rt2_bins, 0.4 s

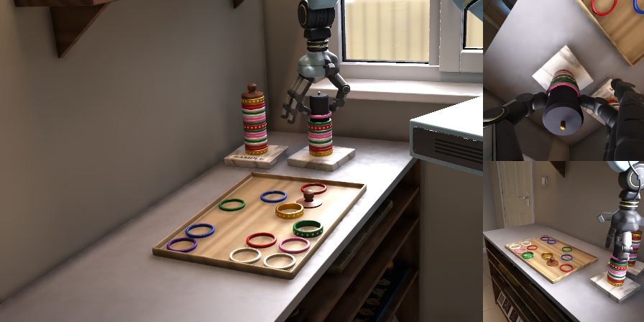R 696 2 158, 0 0 -100, 40 91 0, 53, tips 0 -39 163, 30 95 176, 0 37 166, -30 96 176. Camera -700 1263 671, 78 -54 -33, -59 -80 -8

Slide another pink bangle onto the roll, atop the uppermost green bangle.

0 128 128 121 128 128 128 168 128 121 131 128 128 128 128 139 132 128 128 128
